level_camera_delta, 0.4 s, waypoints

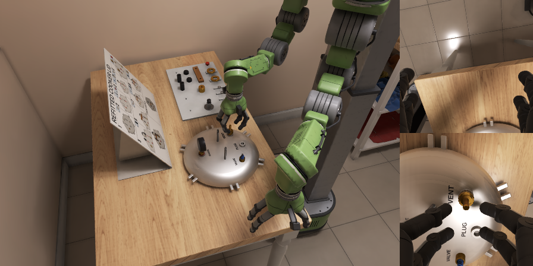R 102 850 861, 0 100 0, 93 0 37, 34, tips 18 -25 146, 18 25 147, -18 25 147, -18 -25 147. L 195 792 419, 0 100 1, -100 0 -7, 126, tips 18 74 147, 18 -74 147, -18 -74 147, -18 74 147. Base. Camera 1730, -2 72 70, 100 3 0

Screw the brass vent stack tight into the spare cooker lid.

R510500511500397500501t500500500i500500501m500500500r500501500 L500500500 B500500500
